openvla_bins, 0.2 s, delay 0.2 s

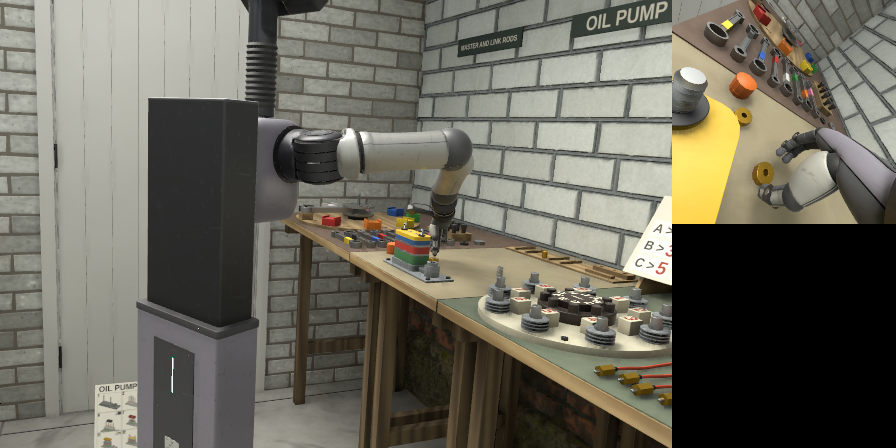R 279 74 1632, -5 99 16, 17 -15 97, 39, tips 13 14 104, 20 65 105, 5 65 105, -8 34 56. Base. Camera 1203, 6 -99 -16

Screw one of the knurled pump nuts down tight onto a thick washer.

128 130 128 128 128 128 122 128 128 128 128 128 128 128 128 128 128 128 128 128 128 128
